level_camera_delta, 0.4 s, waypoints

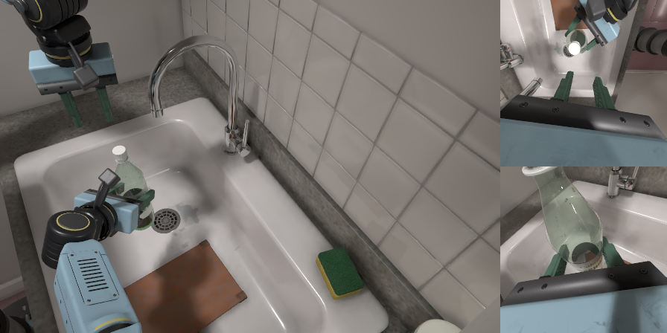R -203 608 436, 21 52 83, 97 -2 -23, 58. L -245 419 458, -1 100 0, -93 -1 -35, 38. Camera 709, 5 76 65, 100 -7 0

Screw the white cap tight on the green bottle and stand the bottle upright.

R471500508500488501494 L508520483500500500500
